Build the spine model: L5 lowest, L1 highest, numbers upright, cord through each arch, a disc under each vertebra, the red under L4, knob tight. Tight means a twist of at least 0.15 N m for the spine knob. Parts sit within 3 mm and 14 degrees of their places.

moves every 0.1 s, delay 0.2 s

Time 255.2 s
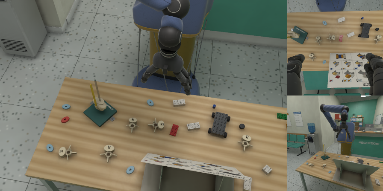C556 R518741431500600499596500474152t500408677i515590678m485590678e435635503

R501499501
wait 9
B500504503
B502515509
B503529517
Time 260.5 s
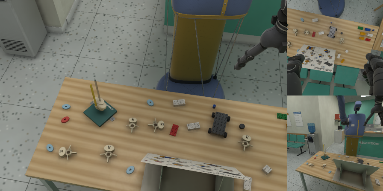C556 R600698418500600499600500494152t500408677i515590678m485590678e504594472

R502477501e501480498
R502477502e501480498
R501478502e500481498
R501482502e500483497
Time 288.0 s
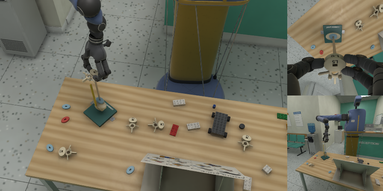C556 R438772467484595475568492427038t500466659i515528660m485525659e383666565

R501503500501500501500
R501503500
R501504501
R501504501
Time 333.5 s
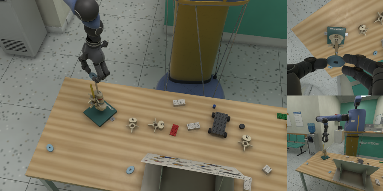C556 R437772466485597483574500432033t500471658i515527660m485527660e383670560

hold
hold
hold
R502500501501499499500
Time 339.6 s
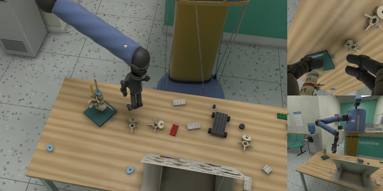C556 R477817459473596489542502409049t500463659i515535660m485535661e406692504

R550517479499513502500e553507445
R549516481499512502500e555504449
R547514482499511502500e556494451
R543513482499510501500e557482453
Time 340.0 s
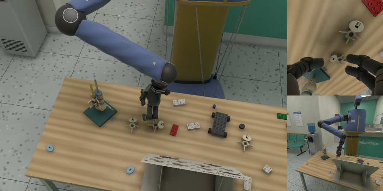C556 R498825449469595494523502403049t500463659i515535660m485535661e428698478

R534514485499508501500e551479461
R524515490499505501500e536491476
R514513495499503500500e519503490
R506510499
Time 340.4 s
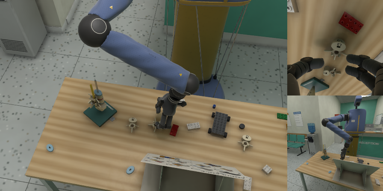C556 R514832442466594497509501400049t500463659i515535660m485535661e454692458

R502505500
hold
hold
hold
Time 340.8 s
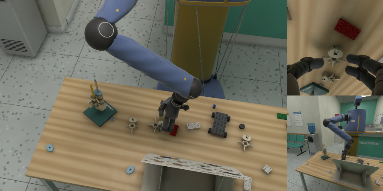C556 R516836441466594497507500400049t500463659i515535660m485535661e460694455

R500503502
R499508503
R498513502500501500500
R499514501
R500514501
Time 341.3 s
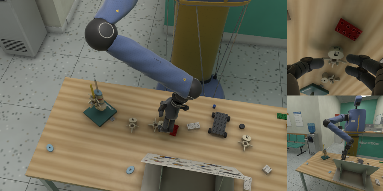C556 R516837442466594497508500400049t500463659i515535660m485535661e459695455

R501513502
R500510501
R500506501t500504500i500496500m500495500
R501503501t500512500i500488500m500488500
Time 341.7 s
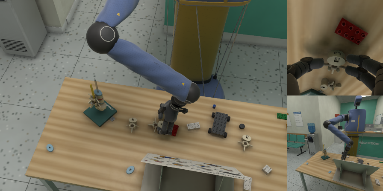C556 R516844442466594498507500400049t500463659i515535660m485535661e460700456

R501501501t500502500i500499500m500499500
Rt500504500i500498500m500497500e501498499
Rt500502498i500497498m500498498
Rt500506498i500494498m500494498
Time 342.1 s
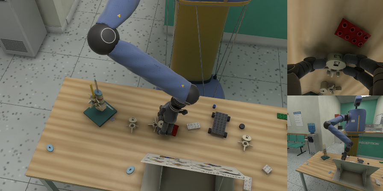C556 R516847442466594498507500400038t500469659i515529661m485529661e460701456

Rt500507497i500492497m500493497
Rm500494498
R501499501t500507497
hold
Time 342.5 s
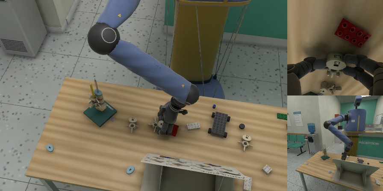C556 R516847442466594498507500400036t500470658i515529660m485528660e461701456

hold
R500500501t500506498
hold
hold
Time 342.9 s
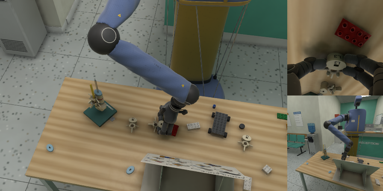C556 R516847442466594498507500400036t500471658i515529660m485528660e461701456

R500494501
R499487501
R495476501500498500500
R490466503500496500500
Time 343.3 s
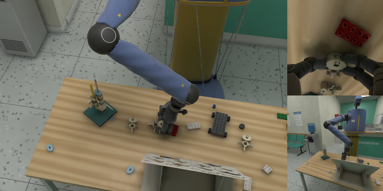C556 R515846442466594498507500400036t500470658i515529660m485528660e460700456

R479457506501493499500e470467510
R468452507501490499500
R461451509501487499500
R457452510501485499500
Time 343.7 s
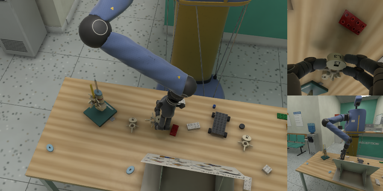C556 R510833443467594496513500401036t500470658i515529660m485528660e452690458

R454451510501484499500e443461543
R455451511501483499500e443462550
R457452510500483500500e446467554
R458454510500483500500e449471559
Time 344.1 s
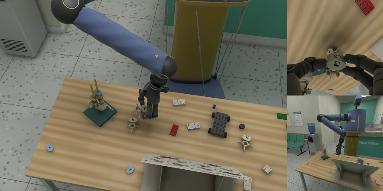C556 R492813447471595489534500406036t500470658i515529660m485528660e429673473

R459456510500483501500
R461456509500484501500
R461460510500484501500
R462463510499485501500
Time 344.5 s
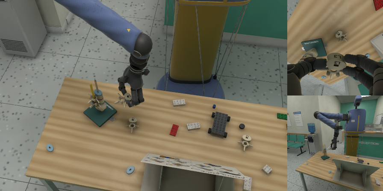C556 R473793450475595482557499418036t500470658i515529660m485528660e406660498

R462466511499486501500
R462471515499488502500e474502575
R461477519499490502500
R465485521499493501500
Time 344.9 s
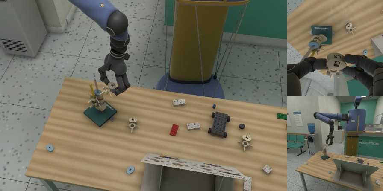C556 R458779454479595476573499431036t500470658i515529660m485528660e391657530

R469493522499496501500
R478500518500498501500
R488503511
R496503504t500505499i500493497m500496499
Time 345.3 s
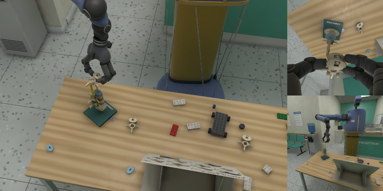C556 R440771463481594472582500443036t500470658i515529660m485528660e383662559

Rt500504499i500494497m500497499
hold
R501498502t500504499
hold
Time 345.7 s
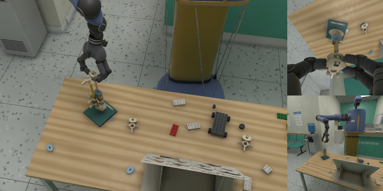C556 R437772466481594472582500443036t500470658i515529660m485528660e383664565

R502500502500501499500
R503502501501501498500
R503503501501501497500
R502503501
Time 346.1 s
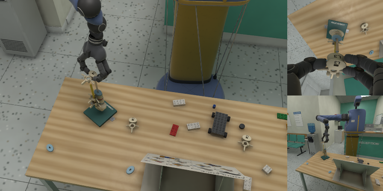C556 R436772466481594472582500443036t500470658i515529660m485528660e383664565

R501504502500500499500
R501504501
R501504501
R501504501
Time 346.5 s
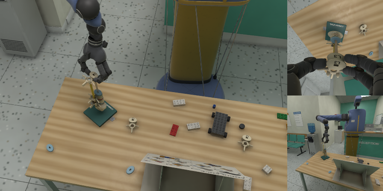C556 R437775466483595474581498442036t500470658i515529660m485528660e382665566

R501504501
R502503501
R502503501
R501504501
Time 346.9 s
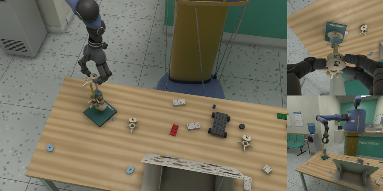C556 R437777466484595474581498442036t500470658i515529660m485528660e383665565

R501504501
R502504501
R501504501t500505499i500493497m500496499
R501504501
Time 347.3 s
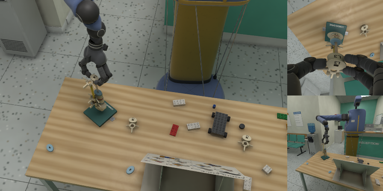C556 R437779466484595474581498442036t500470658i515529660m485528660e383665565

hold
hold
Rt500506498i500492497m500495498
hold
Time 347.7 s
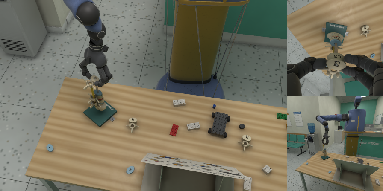C556 R437782466484595474581498442036t500470659i515529660m485528660e383665564

R501499501
R501502501
R501506501
R501512501
R501518502
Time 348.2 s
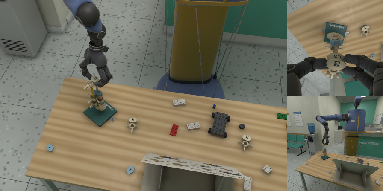C556 R437783466484595474581498442036t500470658i515529660m485528660e383666564

R501523502
R501526501
R501525502
R501523502
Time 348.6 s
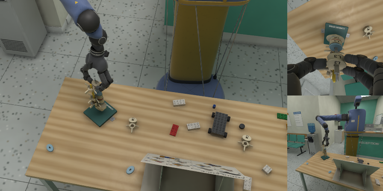C556 R437792466483595474581498442036t500470658i515529660m485528660e383666561

R501517502
R501511502t500505499i500493497m500496499
R501506502t500502500i500497499m500498500
Rt500499500i500501500m500501500
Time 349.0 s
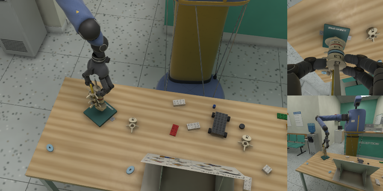C556 R437801466483595474581498442036t500470658i515529660m485528660e383668558

R501499501t500498500i500502500m500502500
Rt500497500i500503500m500503500
Rt500495501i500505501m500504500
Rt500495501m500505501
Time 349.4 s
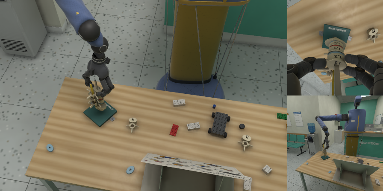C556 R437802466484595474581498442039t500469658i515531660m485530660e383669557

Rt500496501i500503501
Rt500498501
hold
hold
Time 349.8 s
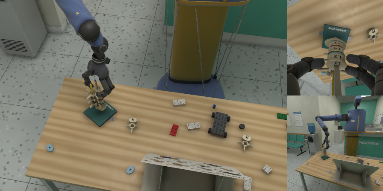C556 R437802466484595474581498442049t500463660i515535661m485535661e383669557

hold
R503494502
R505489505
R511488510
R518491514500499500500
R527500516501498500500
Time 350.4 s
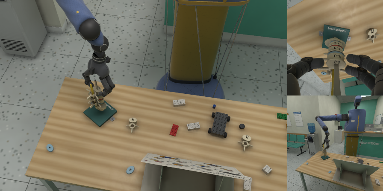C556 R438801467484595474581498442049t500463660i515535661m485535661e383668558

R535508514501497500500t500500499
R539513504501495500500e506508467
R540514492502493500500e511512457
R540512475503490501500
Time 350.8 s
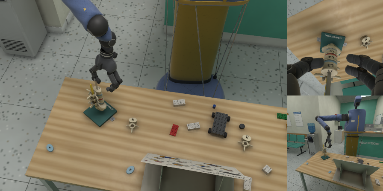C556 R448801473484595473583498444049t500463660i515535661m485535661e384669554

R543514461504485500500
R536516450504481500500
R524511444504479500500e518502454
R514512442504476500500e518502461
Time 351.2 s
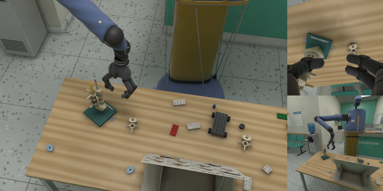C556 R465807463487596475590501457049t500463659i515535661m485535661e391673529

R506514440503473500500e517502467
R498517440503470499500e515504473
R494518439502469499500m500500499e516504473
R492519439501468499500e518504471
